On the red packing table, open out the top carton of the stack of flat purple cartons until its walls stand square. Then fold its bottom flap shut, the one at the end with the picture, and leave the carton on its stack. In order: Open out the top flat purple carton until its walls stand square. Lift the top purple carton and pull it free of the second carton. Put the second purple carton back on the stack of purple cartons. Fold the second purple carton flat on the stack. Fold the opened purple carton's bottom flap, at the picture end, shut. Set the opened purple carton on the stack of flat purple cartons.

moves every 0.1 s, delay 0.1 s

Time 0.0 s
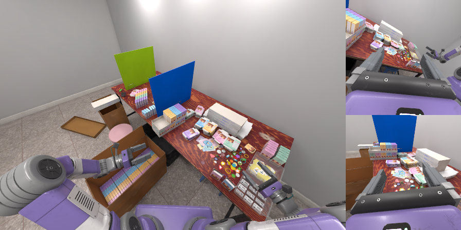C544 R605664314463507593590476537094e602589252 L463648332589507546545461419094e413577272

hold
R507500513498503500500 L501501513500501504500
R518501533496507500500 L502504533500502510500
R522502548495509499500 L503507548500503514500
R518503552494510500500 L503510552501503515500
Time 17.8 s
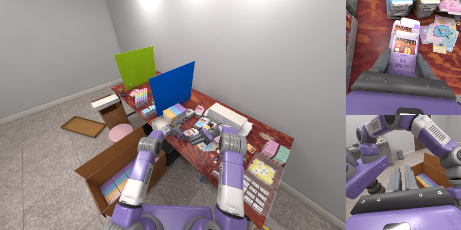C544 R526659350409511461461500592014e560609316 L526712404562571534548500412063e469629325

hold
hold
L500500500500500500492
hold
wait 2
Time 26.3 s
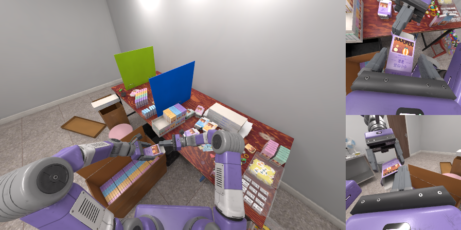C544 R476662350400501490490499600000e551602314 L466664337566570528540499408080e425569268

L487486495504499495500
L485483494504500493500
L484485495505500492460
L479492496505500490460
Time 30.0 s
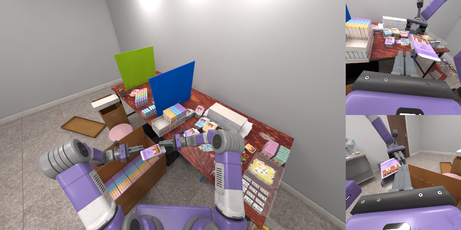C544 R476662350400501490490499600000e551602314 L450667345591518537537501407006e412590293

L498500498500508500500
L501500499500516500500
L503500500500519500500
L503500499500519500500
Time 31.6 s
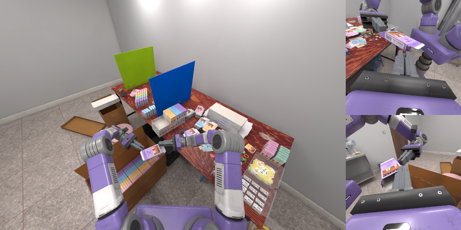C544 R476662350400501490490499600000e551602314 L451668343587519454453501412006e418612312

L503500498
L502500499
L502500499
hold
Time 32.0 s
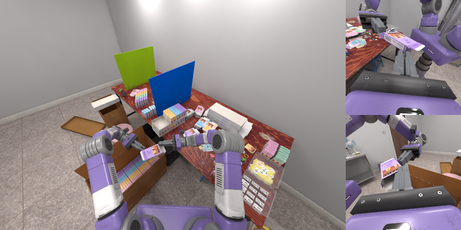C544 R476662350400501490490499600000e551602314 L452668342587519455453501412006e418611312

hold
L499500500500501500494
hold
L500500500500500500500
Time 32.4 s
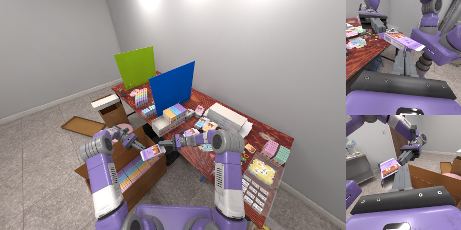C544 R476662350400501490490499600000e551602314 L453668342587519454453502412006e419611312

hold
hold
hold
hold
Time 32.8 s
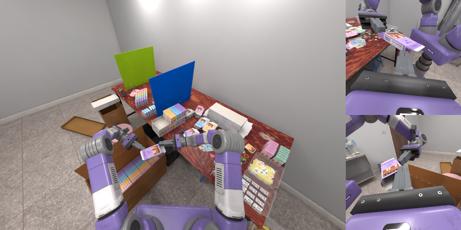C544 R476662350400501490490499600000e551602314 L452668342587519454453502412000e419611312

L499500499
L497500499
L494500498
L493500497
L492500496
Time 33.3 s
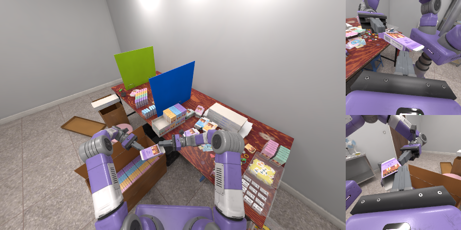C544 R475662350401501490490499599000e551602314 L451667342587519454453502412000e418611312

L493500496
hold
hold
L499500500
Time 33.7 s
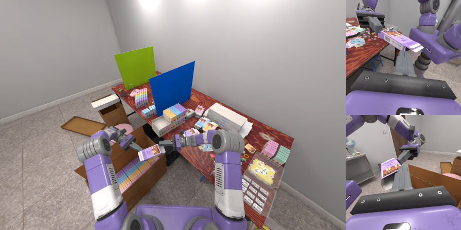C544 R476662350400501490490499599000e551602314 L449667340587519454453502412000e417610311

hold
L499500500500499500500
L497500498500493500500
L494500496500486500500
L491500495500483499500
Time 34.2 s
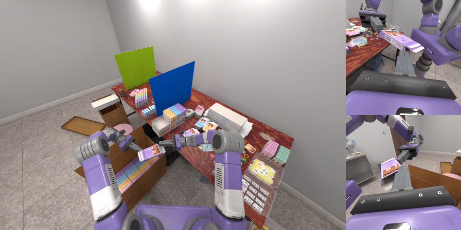C544 R476662350400501490490499600000e551602313 L448668340590519461460501409000e416609310

L491500495500482499500
L492501496500482500500
L492500496500482500500
L492500495500483500500
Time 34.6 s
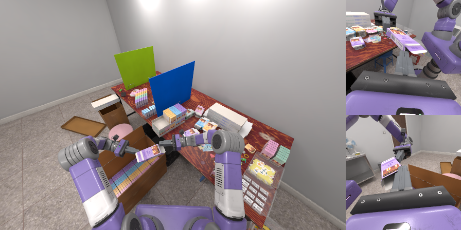C544 R476662350400501490490499599000e551602314 L445668338597518486485502401000e411602302

L492500495500483500500
L493500495500483500500
L493500495500482500500
L493500495500482500500
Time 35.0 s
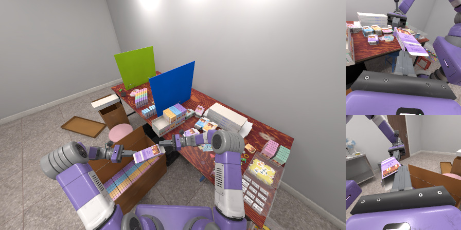C544 R476662350400501490490499599000e551602314 L442668336598518511511502401000e407596294

L492500495500483500500
L492500496499483500500
L492500496499484500500
L490500494500490500500
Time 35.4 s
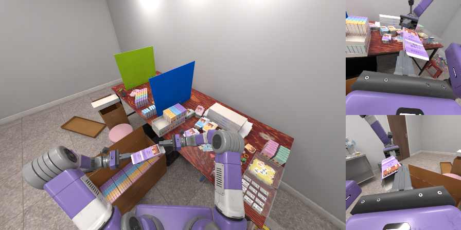C544 R476662350401501490490499599000e551602314 L439668334592518536537501407000e406591287

L486500493
L484501493500499500500
L482501492
L482500491
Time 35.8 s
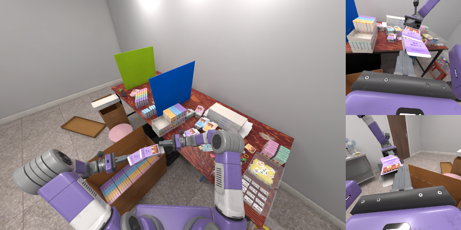C544 R476662350401501490490499599000e551602314 L433668331589518542543501410000e404590283

L480500491
L480501491
R501499501 L480501491
R507496503 L480500490
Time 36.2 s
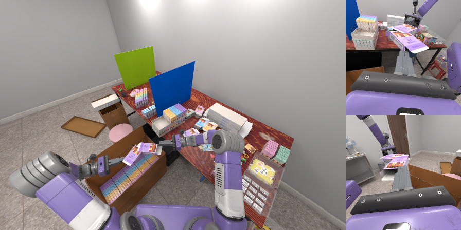C544 R476662350400501490490499600000e551602314 L425668327589518542543501410000e402591282

R516493505 L481500491
R528494501500498500500 L489500494
R538498497500495501500 L499500500
R544499495500494501500 L516499512
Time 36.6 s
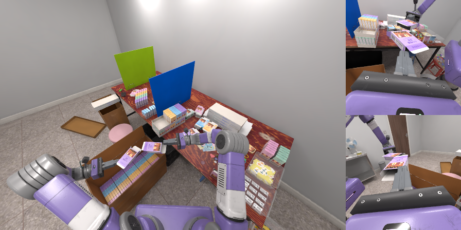C544 R485660351401501488488499599000e555601313 L419668324589518542542501409000e400593281

R544500494500493500500 L532498523
R544500494500493500500 L539498528
R544500494500494501500e513506500 L539499528
R544500494499494501500e513507500 L539500528500499500500
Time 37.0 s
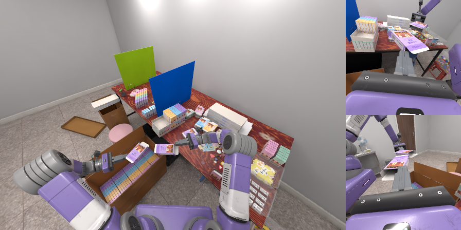C544 R503660348402500479479499598000e562603311 L431668334589518542542501409000e403591284

R543500494499493500500 L539501528
R543500494500493500500e520511498 L540502528
R543499494500494501500e528513494 L539502528500499500500
R543500494500494501500e534517492 L539503528
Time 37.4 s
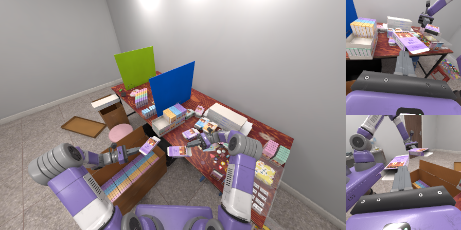C544 R522660345405500470470499595000e569606311 L449668346589518542543501410000e408591289

R544500494500494501500e534520491 L539504528
R544499495500493500500e532521490 L538505528500499500500
R541500495500494500500e528522491 L538507527
R526500496e517514495 L538508528
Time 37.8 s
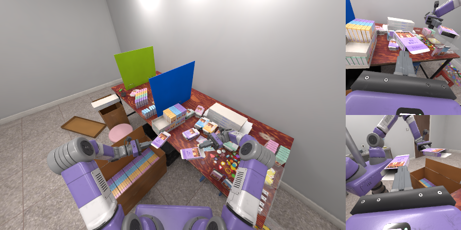C544 R541659343408499461461499592000e583614307 L465670358588518543544501410000e414593297

L538510528500499501500
R499499500500499500500 L537512527
L536513526500498500500
L537515527
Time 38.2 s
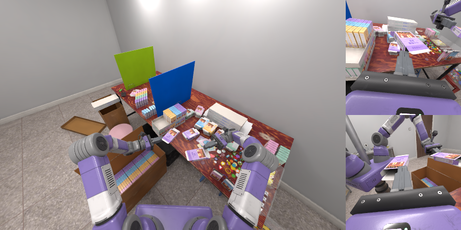C544 R545659342409499459459499591000e588617306 L482675369588518544545501410000e420598306

L537516527
R500500500 L535519526e524521521
L534521525500499501500
L534523524
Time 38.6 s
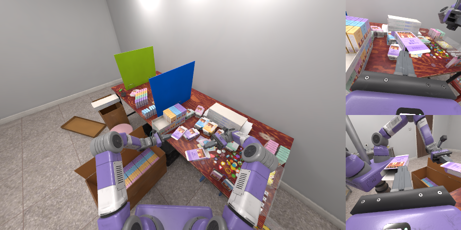C544 R545659342409499459459499591000e587617306 L499683382587519545546501411000e432610317

L533525524500498500500
L530528523
L528530521
L522530516
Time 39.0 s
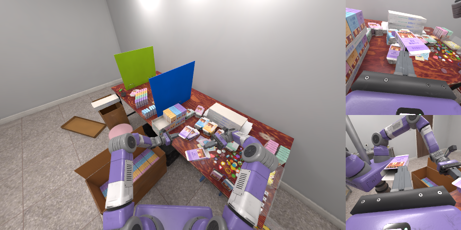C544 R545659342409499459459499591000e587617306 L512693391587519546547500412000e439620323

L516529511
L512529508
L511527506
L507517504
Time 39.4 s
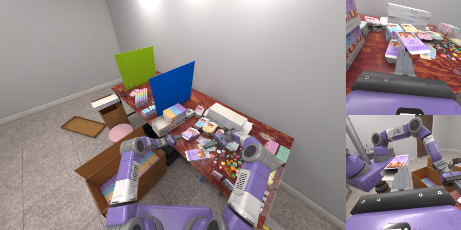C544 R545659342409499459459499591000e587617306 L519706395587519546547500412000e446634327

hold
hold
hold
L504507501497499505500
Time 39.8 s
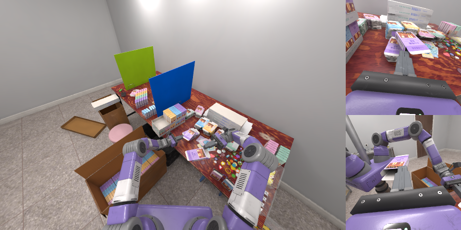C544 R545659342409499459459499591000e587617306 L520709396587519546547501412000e448639327

L507513501495499508500
L507512501496500506500
L504508501
L502505501
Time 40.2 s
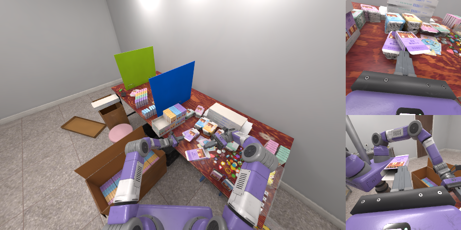C544 R545659342409499459459499591000e587617306 L522713396585528546548500412000e451638327

L502504501
L503504501
L502504502
L499503506
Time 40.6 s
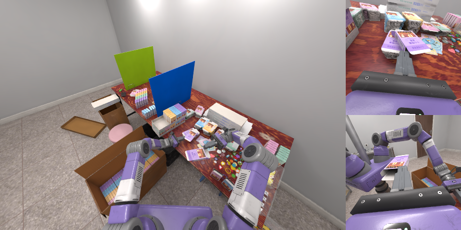C544 R545659342409499459459499591000e587617306 L523714397585527546547500412000e452640328

L496502509500500501500
L494501510
L494500511
L494501511
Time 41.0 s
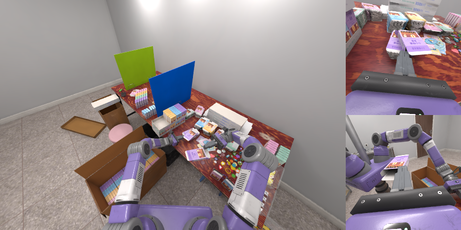C544 R545659342409499459459499591000e587617306 L522715401585528546547500412000e453643327

L494501511
L494501511
L494500511500500500500
L496501507501500498500
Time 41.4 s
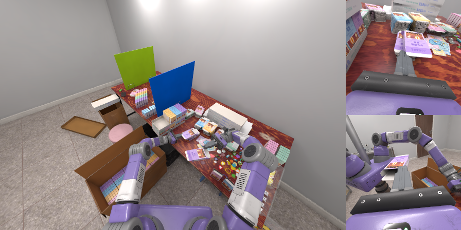C544 R545659342409499459459499591000e587617306 L519715405585528546547500412000e453646327

L498502503502500496500
L500502501503500495500
L500501500503500495500
hold
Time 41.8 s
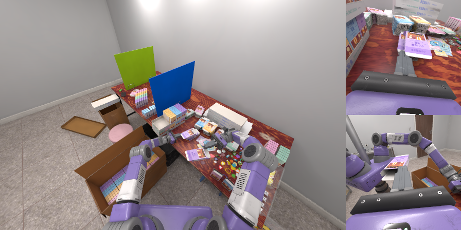C544 R545659342409499459459499591000e587617306 L518716407586521546547500412000e453651327

hold
L500500500
hold
L500500500500500500510
L500500500500500500508
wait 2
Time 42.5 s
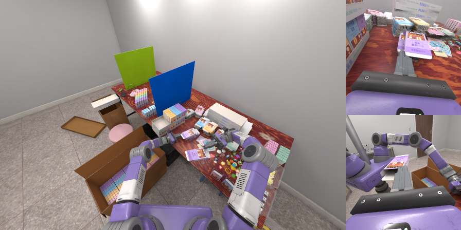C544 R545659342409499459459499591000e587617306 L518716407586519546547500412000e453653327

hold
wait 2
L498500499
L496499497
L494498497
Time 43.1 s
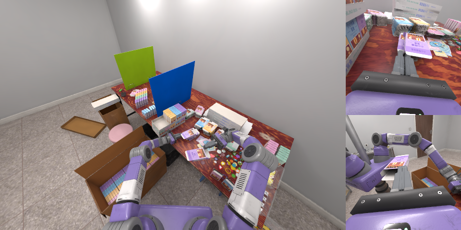C544 R545659342409499459459499591000e587617306 L518716406586520546547500412006e452653327

L493498496
L488498493
L485495489500500500516
L495490481500501500500e491476501
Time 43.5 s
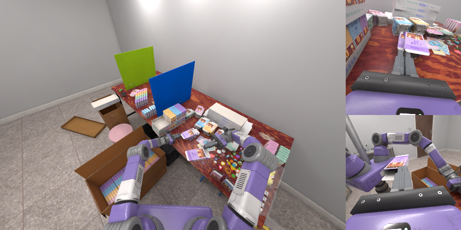C544 R545659342409499459459499591000e587617306 L515715404586520546547500412006e449650327

L508487476500502499500
L512491484
L508497496500501500500
L505500502
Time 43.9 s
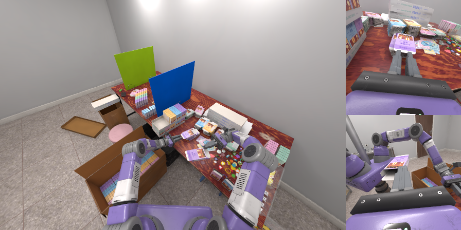C544 R545659342409499459459499591000e587617306 L515711397587519545546500411022e446641327

L505501502
L507500503
L509499504
L509500505
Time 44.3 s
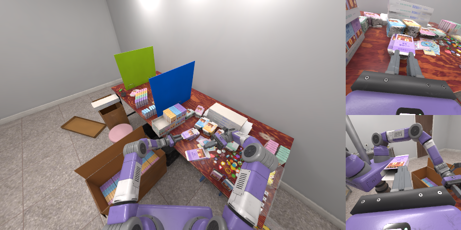C544 R545659342409499459459499591000e587617306 L518711398587519545546500411022e448642327

L509500505
L509500505
L508499504
L502494501
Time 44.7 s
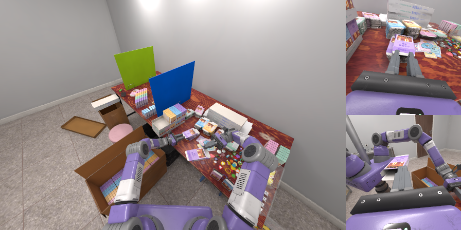C544 R545659342409499459459499591000e587617306 L522711400587519545545500411022e451644327

L498488499499500501492
L501483501496498507500
L508482504493497513500
L512487507491496516500
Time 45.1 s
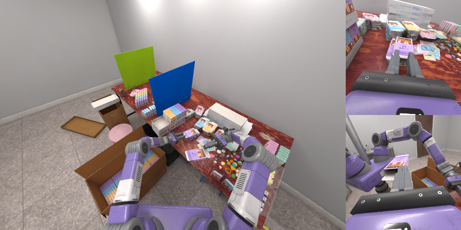C544 R546659342409499459459499591000e587617306 L523706400586524545546500411022e451637327

L512496507490495516500
L512500507490494515500
L512500507490493515500
L513500507491493515500
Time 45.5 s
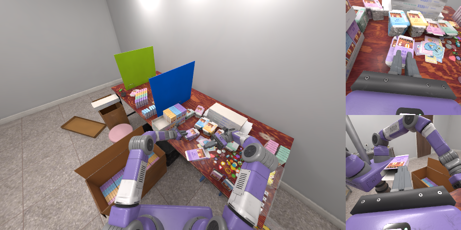C544 R545659342409499459459499591000e587617306 L528703403575548545552499415014e461625325

L512499507491494514500
L507499504494496509500
hold
hold
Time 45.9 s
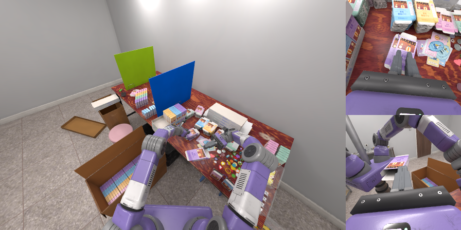C544 R545659342409499459459499591000e587617306 L532703405560566544559500419014e476621321

hold
L504504501498499503500
L507507502495497506500
L509508503494497508500
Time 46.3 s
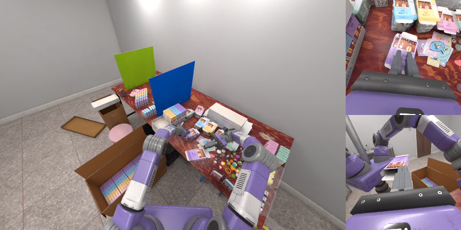C544 R545659342409499459459499591000e587617306 L532704406558568544560500420014e479621321

L508507503495497507500
L505507502497498504500
L501507501
L499506502
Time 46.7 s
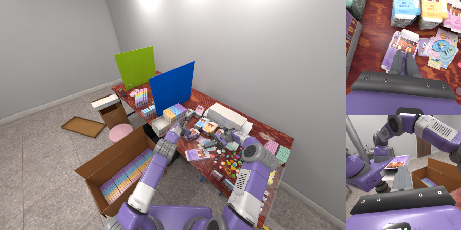C544 R545659342409499459459499591000e587617306 L535707407550576541563500422014e488627319

L498503503500500500500
L498503504
L497503505
L496504505
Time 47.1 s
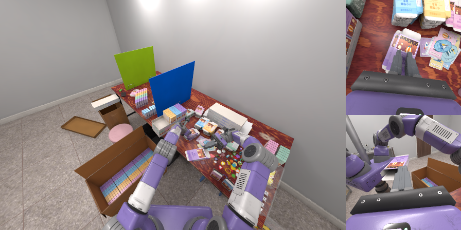C544 R545659342409499459459499591000e587617306 L535708408550576541563500422014e487630319

L496505505
L497506505
L498507504
L498507504
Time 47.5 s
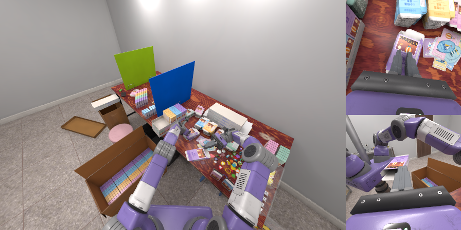C544 R545659342409499459459499591000e587617306 L534709410550576541563500422014e486634320

L498506503
L498506502
L499505502
L500504501
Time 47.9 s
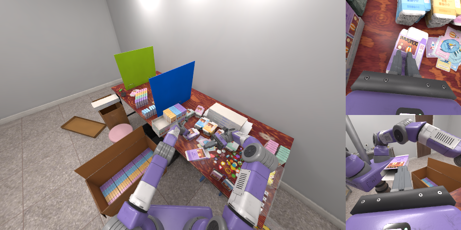C544 R545659342409499459459499591000e587617306 L533712411550577541563500422014e486637321

hold
L500497500
L499491499500500500540
L494481497501502498540
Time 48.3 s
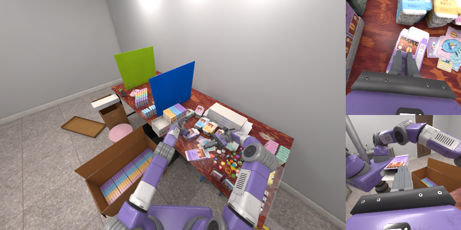C544 R545659342409499459459499591000e587617306 L533713411550576541563500422014e485638321

L488474494503504496540
L484472492503506495540
L486475491503506496540
L491484494502503498540
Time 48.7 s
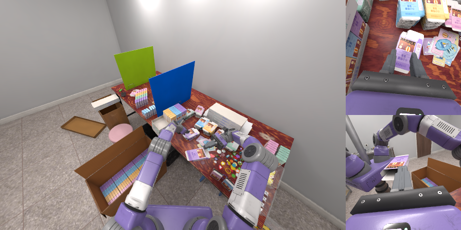C544 R545659342409499459459499591000e587617306 L528703409556573540559500419044e480625321

L498494497501501499500
hold
hold
hold
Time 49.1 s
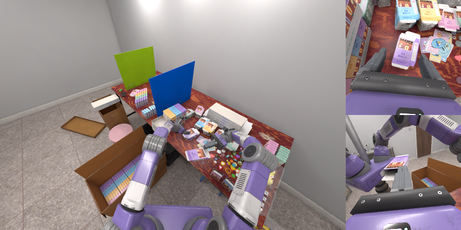C544 R545659342409499459459499591000e587617306 L526699408558570540557500418084e477620321

hold
L494479495500501500500e499481494
L488458489500502500500e495462488
L484448485501503500500e490454483
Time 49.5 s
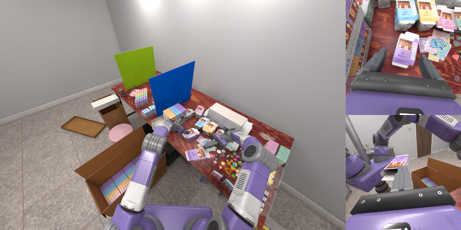C544 R545659342409499459459499591000e587617305 L525693406559570540556500417084e476617320

L482452482500503500500
L479456479500503500500
L476458477500502499500
L474460473500503499500
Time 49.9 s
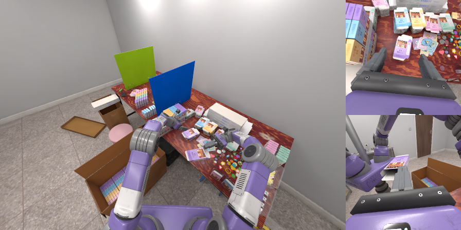C544 R545659342409499459459499591000e587617305 L516673398561570538553501415084e471598312

L471464471500503500500
L468469470500503500500
R497500501 L467472468500503500500
R483501503500499500500 L465476466501503500500
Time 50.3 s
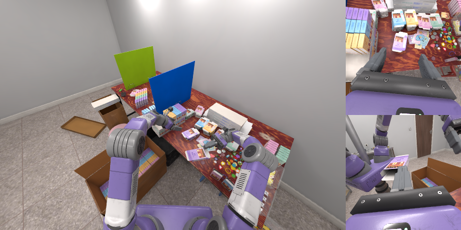C544 R545659342409499459459499591000e587617306 L504658386563569536549501413084e461583301

R469501504500497500500 L464479465
R461502505500496500500 L462484464500502499500
R460502506500497500500 L462486463500503499500
R461502506499497500500 L461489463
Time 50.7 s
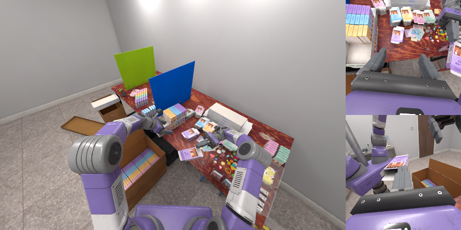C544 R532660344411499455455499589000e583617309 L488650371564568535547502412084e448572288

R461502506500497499500 L462491463500502500500
R461502506500497499500 L461494462500503500500
R461501506500496500500 L460496463
R461501506500496500500 L458498465499502500500
